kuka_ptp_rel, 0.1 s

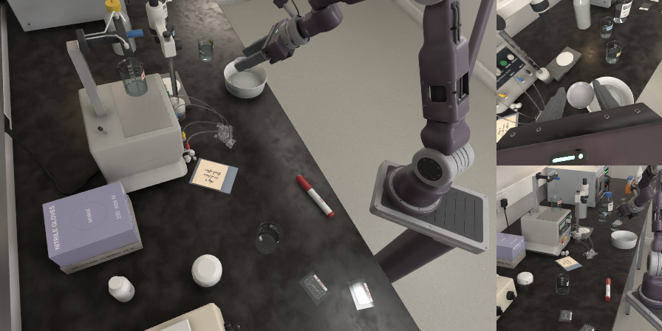R joints 33 31 8 98 61 21 96, 618 -179 153, 72 6 -69, 7 -100 -1, 56. Camera 370 513 738, 15 -53 -83, -92 -38 8

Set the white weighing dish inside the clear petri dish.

PTP_REL {A1 0.78, A2 2.78, A3 -0.13, A4 -2.01, A5 0.75, A6 -0.86, A7 -0.40}
GRIP(54.4)
